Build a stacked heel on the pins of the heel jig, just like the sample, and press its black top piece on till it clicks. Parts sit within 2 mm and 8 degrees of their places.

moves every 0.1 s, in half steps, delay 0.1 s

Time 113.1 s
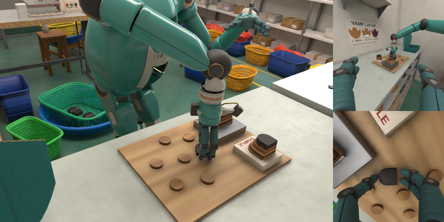C532 R531615390501600500505500400047t500469646i512533647m488533647e463528406 L578564500470507405405504531126t500575645i512426647m488426647e564617593

Ri500494500
hold
Rt500501500i500499500m500494500
hold
Ri500498499m500499499
Rt500505499i500496499m500496499
Rt500508498i500493499m500494499
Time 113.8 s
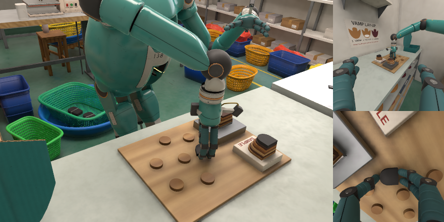C532 R531615390501600500505500400042t500472646i512529647m488533647e463528406 L578564500470507405405504531126t500575645i512426647m488426647e565617593

Ri500493499
Ri500492498m500496499
R498504500500500502500
hold
hold
R498498502
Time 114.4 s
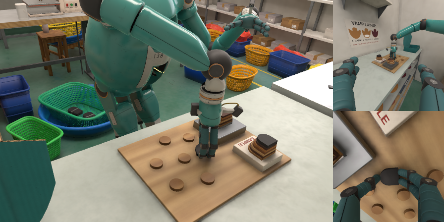C532 R531615390500600500505500400038t500474645i512529646m488530646e463528406 L578563500470507405405504531126t500575645i512426647m488426647e565617593

R500488502
R505466507500496500500
R511446516500490498500
R521436535500478498500
R531434553500468500500
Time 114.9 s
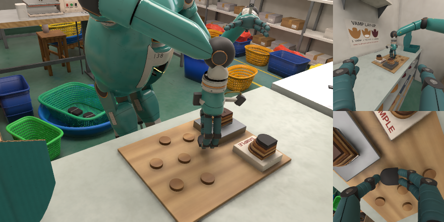C532 R533605394501600500513500401038t500474645i512528646m488530646e462524407 L578563500469507405405505531126t500575645i512426647m488426647e565617593

R539438564500462500500
R542446567500458498500
R542464567500458498500e529480513
R539486564500460498500e533486512
R530504549500470498500
